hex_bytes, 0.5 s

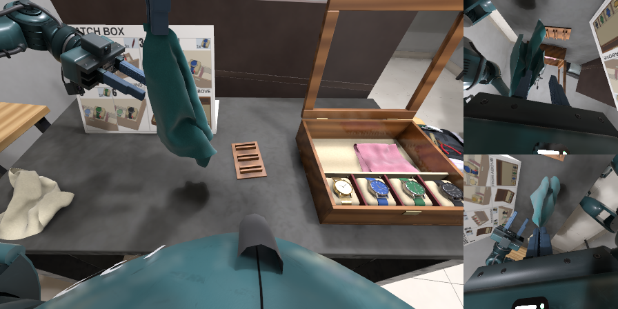R -96 77 296, -26 96 6, 54 19 -82, 2. L -178 210 365, 86 46 -21, 22 3 98, 36. Base. Head 6 49. Camera 434, 0 75 66, 100 0 0

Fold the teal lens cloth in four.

800800800800800800FCD8C87A99C665672754CBC0800800800800800
